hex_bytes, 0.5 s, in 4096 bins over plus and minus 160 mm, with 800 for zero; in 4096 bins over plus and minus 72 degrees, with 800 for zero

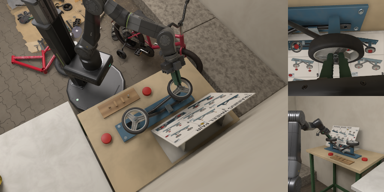R 192 810 456, 34 75 -57, 83 5 55, 10. Camera 964, 3 91 42, 100 -3 0

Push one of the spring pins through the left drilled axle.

7957F985C800800800FFF
